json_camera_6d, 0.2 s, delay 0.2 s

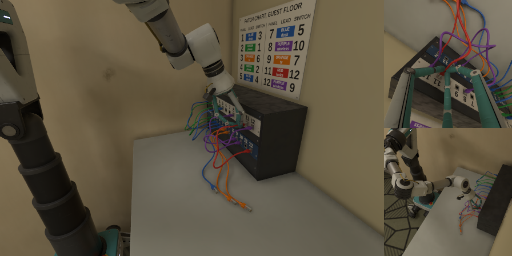R 158 -14 640, 44 74 51, -42 -34 84, 2, tips 0 -15 198, 3 -2 199, -3 0 199. Base. Camera 1262, -6 -92 -40
{"arm": {"position": [0.158, -0.014, 0.640], "rotation": [-0.797, 0.583, -0.157, -0.416, -0.341, 0.843], "gripper": 0.002, "thumb": [0.000, -0.015, 0.198], "index": [0.003, -0.002, 0.199], "middle": [-0.003, 0.000, 0.199]}, "base": [0.000, 0.000, 0.000]}

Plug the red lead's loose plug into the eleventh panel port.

{"arm": {"position": [0.173, -0.019, 0.642], "rotation": [-0.794, 0.588, -0.157, -0.418, -0.340, 0.842], "gripper": 0.070, "thumb": [0.000, 0.021, 0.180], "index": [-0.045, -0.026, 0.165], "middle": [0.044, -0.026, 0.165]}, "base": [0.000, 0.000, 0.000]}
